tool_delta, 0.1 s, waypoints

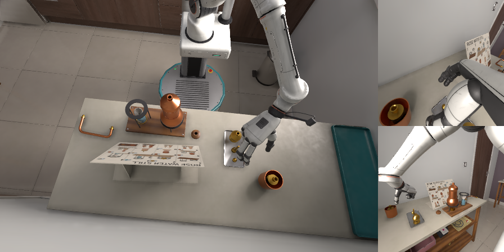R 333 763 169, 17 89 -42, -91 -3 -42, 100, tips 21 6 177, 34 127 178, 9 127 178, -14 57 93, -31 55 85. Base. Camera 940, 4 93 36, 100 -5 0

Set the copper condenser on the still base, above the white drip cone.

R542467554503502495499t500499500i500499500m500500500r500500500l501501499 B500500500
